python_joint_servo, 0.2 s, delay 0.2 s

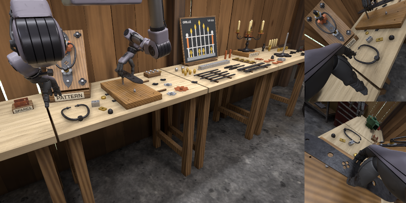R joints 1 11 101 48 -102 -80, 360 -236 948, -7 -3 -100, -2 100 -3, 52, tips 16 13 125, 24 80 125, 5 80 126, -14 80 122, -34 73 109. L joints -55 1 137 22 -51 -37, 160 220 974, 0 0 -100, -88 48 0, 96, tips 15 12 123, 26 -105 124, 5 -106 125, -16 -106 122, -40 -102 103. Torso joints 663. Base. Camera -742 254 1323, 77 -47 -43, -53 -85 -3
right.servo_j([0.009, 0.198, 1.767, 0.837, -1.778, -1.391])
right.gripper.move(0.052)
right.move_thumb(0.016, 0.013, 0.125)
right.move_index(0.024, 0.080, 0.125)
right.move_middle(0.005, 0.080, 0.126)
right.move_ring(-0.014, 0.080, 0.122)
right.move_little(-0.034, 0.073, 0.109)
left.servo_j([-0.958, 0.014, 2.393, 0.383, -0.883, -0.648])
left.gripper.move(0.096)
left.move_thumb(0.015, 0.012, 0.123)
left.move_index(0.026, -0.105, 0.124)
left.move_middle(0.005, -0.106, 0.125)
left.move_ring(-0.016, -0.106, 0.122)
left.move_little(-0.040, -0.102, 0.103)
torso.move(0.663)
base.move(0.000, 0.000, 0.000)

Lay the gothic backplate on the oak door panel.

right.servo_j([0.009, 0.195, 1.748, 0.834, -1.765, -1.410])
right.gripper.move(0.037)
right.move_thumb(0.018, 0.048, 0.116)
right.move_index(0.022, 0.061, 0.122)
right.move_middle(0.005, 0.069, 0.123)
right.move_ring(-0.015, 0.076, 0.122)
right.move_little(-0.034, 0.072, 0.109)
left.servo_j([-0.957, 0.012, 2.392, 0.383, -0.883, -0.649])
